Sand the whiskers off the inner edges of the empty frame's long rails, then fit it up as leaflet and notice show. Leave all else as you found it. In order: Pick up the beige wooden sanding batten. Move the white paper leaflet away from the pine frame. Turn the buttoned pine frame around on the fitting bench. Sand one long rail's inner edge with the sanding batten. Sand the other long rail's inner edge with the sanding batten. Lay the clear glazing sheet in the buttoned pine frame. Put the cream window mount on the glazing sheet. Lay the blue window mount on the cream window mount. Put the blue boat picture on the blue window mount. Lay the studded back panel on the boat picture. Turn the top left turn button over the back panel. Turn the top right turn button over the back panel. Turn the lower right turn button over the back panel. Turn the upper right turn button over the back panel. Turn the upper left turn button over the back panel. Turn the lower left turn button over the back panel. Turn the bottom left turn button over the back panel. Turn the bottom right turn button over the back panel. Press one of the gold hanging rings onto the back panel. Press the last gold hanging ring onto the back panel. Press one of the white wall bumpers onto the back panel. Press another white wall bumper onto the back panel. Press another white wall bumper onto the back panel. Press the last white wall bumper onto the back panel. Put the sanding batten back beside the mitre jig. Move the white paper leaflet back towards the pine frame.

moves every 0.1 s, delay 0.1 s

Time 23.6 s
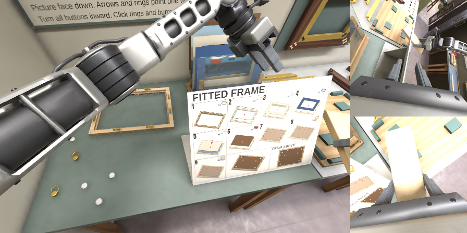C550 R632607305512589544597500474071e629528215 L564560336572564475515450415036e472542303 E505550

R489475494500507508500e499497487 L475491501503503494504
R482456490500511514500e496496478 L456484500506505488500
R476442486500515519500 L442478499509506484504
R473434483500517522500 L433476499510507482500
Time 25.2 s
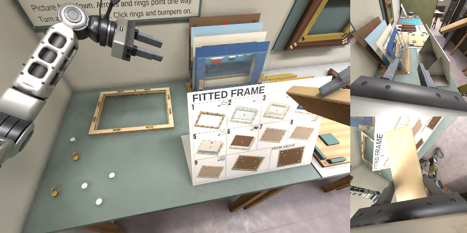C550 R563548289453588501575540448071e629529237 L490562361589541519511521403050e413568290 E505550

R427492495485479506500e465500578 L478553554523472513500
R427492495485479506500e455501574 L476551549519472512500
R428492496486480506500e446500567 L473546542514473511500
R434499497491481505500 L469539527504473508500
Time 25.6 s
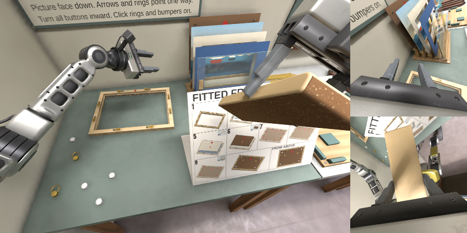C550 R531544287451581467586537465071e614528270 L480585384564542564539554426050e414576285 E505550

R442510498497483503500 L465533511494473504500
R455527499506486501500 L459526497484473499500
R467543500515489498500 L456523486476472496500
R477555502523491497500 L455521481473472495500
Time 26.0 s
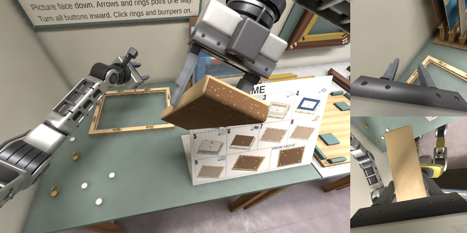C550 R507549286460577451591538486071e593530289 L465599390532551580560554441050e419582281 E505550

R482562504528491496500 L456521479472472494500
R484564505530492495500 L456521479472472493500
R484564505530492495500 L457520478472473493500
R484563505530492496500 L458519477472473494500
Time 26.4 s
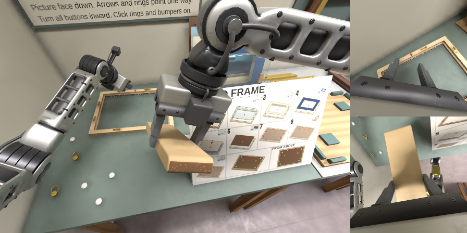C550 R498574286471593479594532512071e585533293 L445609382508579561586526456050e419582282 E505550

R485562505530492495500 L459519476472473494500
R484561506530492495500 L459519476472473494500
R484558505529492496500 L461517477473474495500
R486546503523494497500 L469512481478479496500
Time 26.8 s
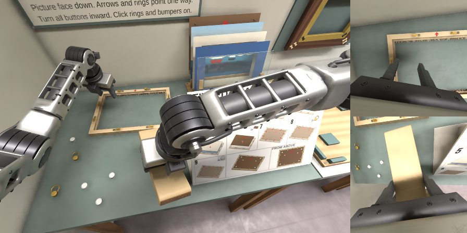C550 R491601288479596518593513534071e571540297 L427617372498597525599505487050e419576288 E505550

R490532502517495498500 L479508486485485497500
R495517501509497499500 L489504492492492498500
hold
R501500500501500500500 L500500500
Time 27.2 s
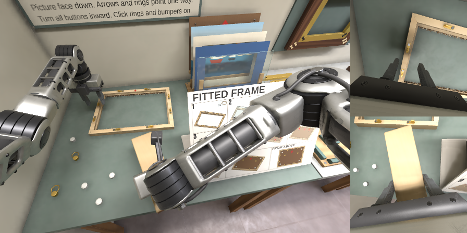C550 R486616289481589541591500543071e560548297 L417621366500600500599499511050e420569293 E505550

hold
hold
hold
hold
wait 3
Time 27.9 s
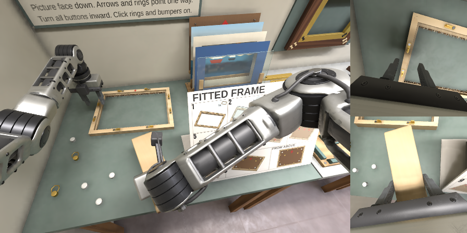C550 R487616289481589541590500543071e560548297 L417621366500600500599500511050e420569293 E505550

L499503500
L498507500500500500496
L498513500
L499517500
L499519501500501501500
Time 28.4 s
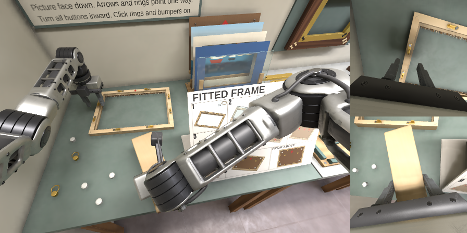C550 R487616289481589541591500543071e560548297 L416624366500600500599500511046e420569293 E505550

L498519501500501501496
L498516500
L499511500
L499505500
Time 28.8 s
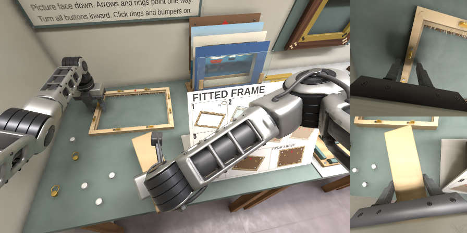C550 R487616289481589541591500543071e560548297 L415632366500600500600500510042e422569294 E505550

L500501501500500500460
L500500500500500500460
L500500500500500500490
L500500500500500500490
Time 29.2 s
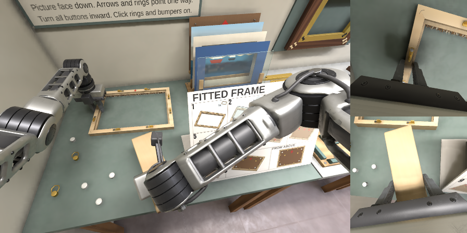C550 R487616289481589541591500543071e560548297 L415633366500600500600500510021e423569295 E505550

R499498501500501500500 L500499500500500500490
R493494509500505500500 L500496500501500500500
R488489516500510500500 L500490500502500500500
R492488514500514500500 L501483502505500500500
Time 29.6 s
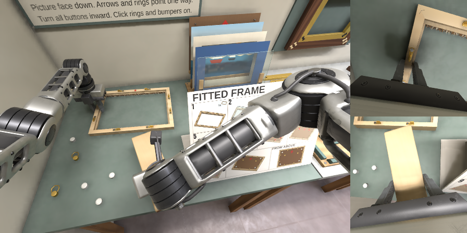C550 R485615291482589542592500540071e559548297 L415633366499600500600501510021e422569294 E505550

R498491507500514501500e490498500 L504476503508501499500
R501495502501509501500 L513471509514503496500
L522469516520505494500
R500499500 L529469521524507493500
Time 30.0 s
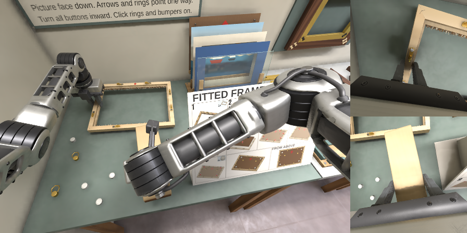C550 R484612295490589544598500522071e555548297 L419622369502599517600497507021e418577286 E505550

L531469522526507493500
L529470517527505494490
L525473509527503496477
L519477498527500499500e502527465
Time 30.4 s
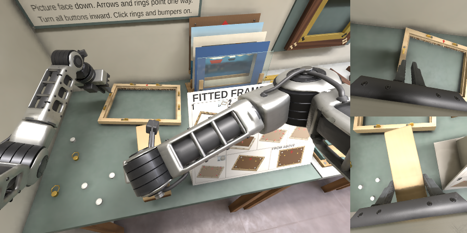C550 R484612295489589544597500522071e555548297 L431609377513584553599488495012e417585277 E505550

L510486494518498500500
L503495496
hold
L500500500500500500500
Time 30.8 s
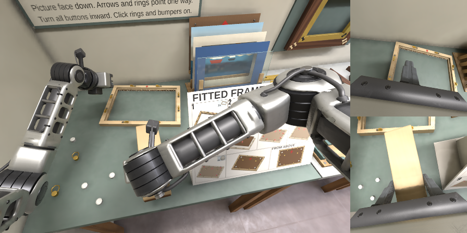C550 R484612295489589544597500523071e555548297 L435604375512571569599489494000e418590270 E505550

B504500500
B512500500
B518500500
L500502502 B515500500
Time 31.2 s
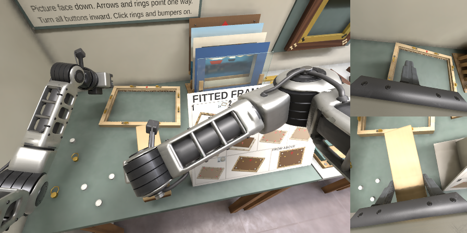C550 R484612295489589545597500523071e555548299 L435603375512571569599489494000e418590272 E505550

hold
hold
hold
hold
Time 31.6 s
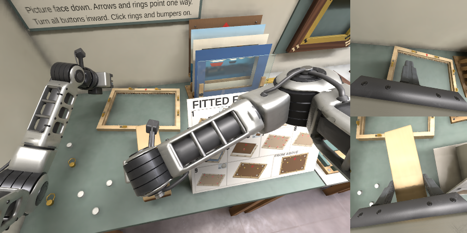C550 R484612295489589544597500523071e555548298 L435604375512571569599489494000e418590271 E505550

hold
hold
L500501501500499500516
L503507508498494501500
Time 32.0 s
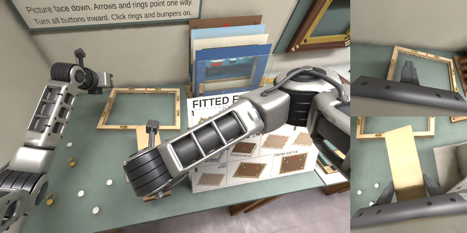C550 R484612295489589544597500523071e555548297 L435604375512571569599489494000e418590270 E505550

L507514516495489503540
L509522523490484505530
L507527523484482506507
L496524506477492505500
